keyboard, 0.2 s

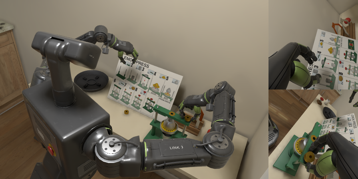R 299 736 748, 0 100 0, -84 0 54, 31, tips 15 24 124, 24 69 125, 6 70 125, -10 40 66, -21 39 59. L 13 644 1062, 22 95 22, -97 23 -2, 34, tips 14 -22 124, 24 -71 125, 6 -71 125, -10 -40 66, -21 -39 60. Base. Camera 977, 4 62 78, 100 -7 0

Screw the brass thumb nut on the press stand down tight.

R> x1
